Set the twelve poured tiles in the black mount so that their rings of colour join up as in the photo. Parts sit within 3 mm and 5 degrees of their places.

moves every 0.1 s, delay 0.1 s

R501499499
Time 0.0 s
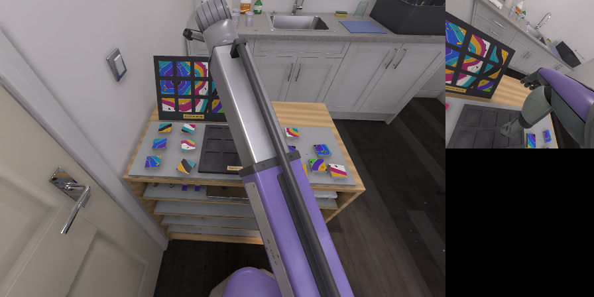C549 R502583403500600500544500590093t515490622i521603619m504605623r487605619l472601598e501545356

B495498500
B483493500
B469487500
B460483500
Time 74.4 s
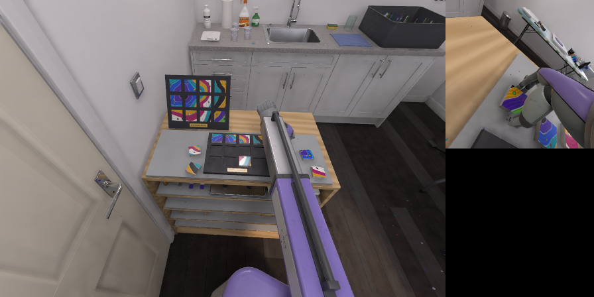C549 R577679421500600500600500493053t515512622i524580623m506580623r491531578l482532570e550627394

Rt500514498i499494500m500498499r500499496l501500497
Rt501518497i499492500m500496499l502499496
Rt501515498m500493499r500499496
R501495499t501515498i499490499m500491498r500499496l502499496
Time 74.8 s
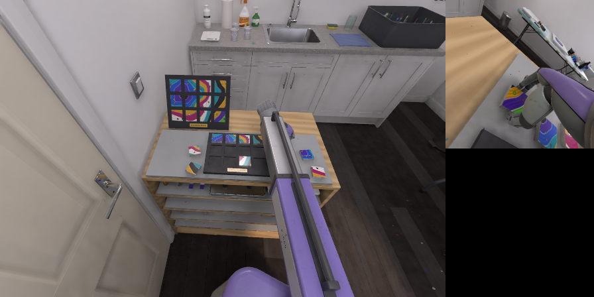C549 R577679421500600500600500493050t515514622i524580623m506580623r492531576l482532568e550627394

R501489499r500499496l501499496
R501483499r500499496l501499496
R500479499r500499496l501499496
R499480496500497500500r500499496l501500497
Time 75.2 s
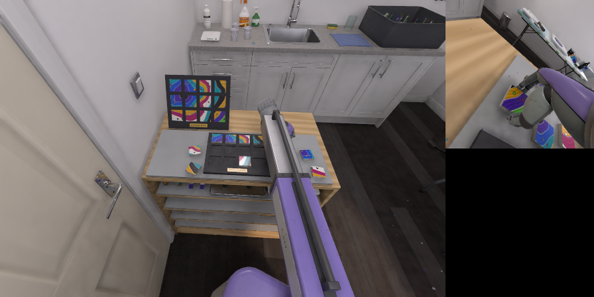C549 R578676421500600500600500493050t515513622i524578623m507579623r492530572l483530563e550624394

R495485493500493500500r500499496
R489490485500484500500r500499496l500501498
R480495476500472500500
R475498468500463500500r500500496l500501499
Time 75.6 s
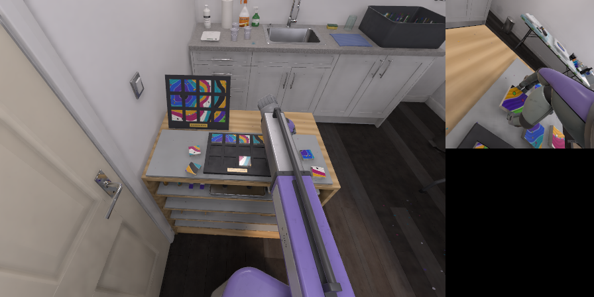C549 R576670419500600500600500503050t515513622i524578623m507579623r492528568l484530559e548620389

R472499465501459500500
R471499464501457500500
R470499464500458500500
R471499464500458500500t502516497r500500497l501500500
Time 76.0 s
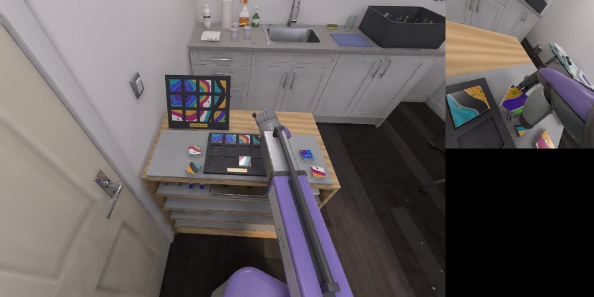C549 R565670407500600500585500553050t515513622i523578623m507579623r492528565l483531557e545620363

R471499465500458501500
R473499466500459501500
R475500469500462501500
R479501474501468501500
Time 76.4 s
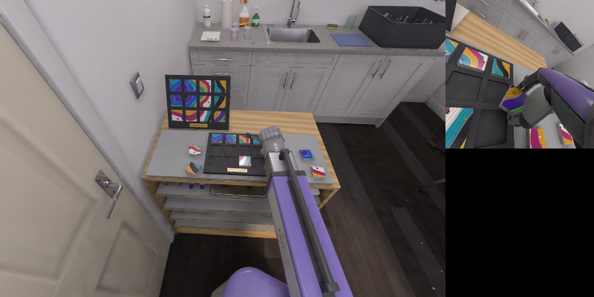C549 R553670393501600500544500590050t516513622i523578623m507579623r492528564l483531557e545619342

R484503480500476502500
R489503486500484501500
R494504493500491501500
R498503497500496501500
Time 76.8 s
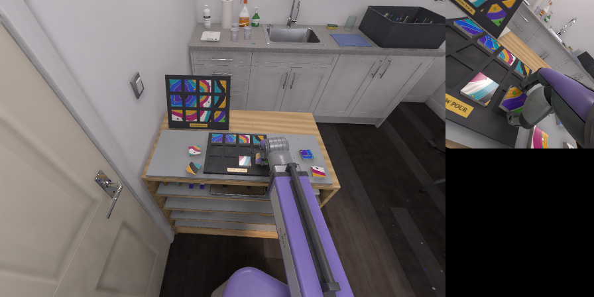C549 R546671385501600501510499599050t516514622i523579623m507579623r492528564l483531557e548620332

R500503499
hold
hold
hold
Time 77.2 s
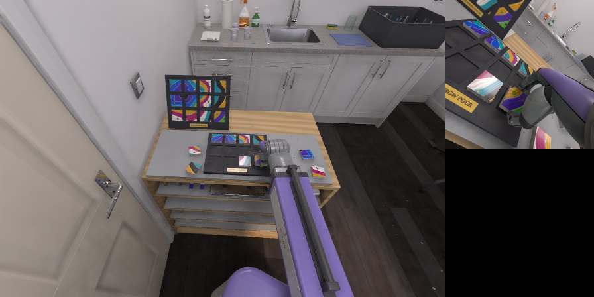C549 R546672385500600501506499600050t516514622i523579623m507579623r492528564l483531557e548622331

Rt500515497m499493499
hold
hold
R501503499
R502507499
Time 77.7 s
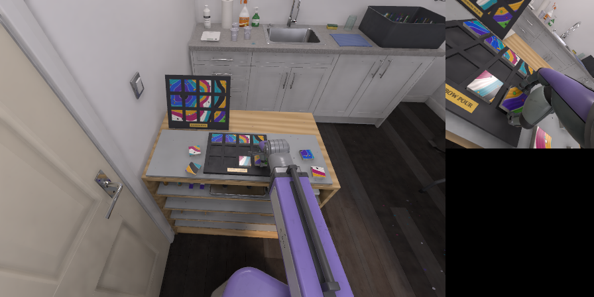C549 R546672385500600500506500600050t515514622i523579623m506579623r492528564l483531557e548622331

R502509500500499500500
R501508500
R501506499
R501503499
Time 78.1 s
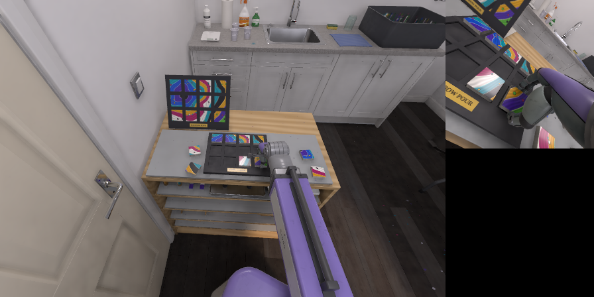C549 R546676385500600500506500600050t515514622i523579623m506579623r492528564l483531557e549624331

R501501499
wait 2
Rt500507499i500495500m500496499r500500499
Rt500499500i500499500m500499500r500500501l500500501
Ri500501500m500501500r499500500l499500500
Rt500499500r500500499l500500499
